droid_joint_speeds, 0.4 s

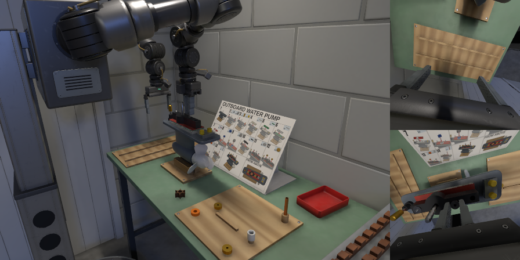R joints 104 11 -112 112 -67 5 8, 451 -83 277, 0 0 -100, 3 -100 0, 21. L joints 100 33 -124 113 -61 -2 79, 469 250 213, 0 0 -100, -100 -4 0, 110. Torso joints 855. Base. Camera -77 -959 560, 50 80 -34, 84 -54 -3

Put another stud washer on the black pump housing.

[-0.03, -0.01, -0.02, -0.02, 0.01, -0.03, -0.01, 0.89, 0.00, 0.00, 0.00, 0.00, 0.00, 0.00, 0.00, 0.00, 0.000, 0.000, 0.000, 0.000]
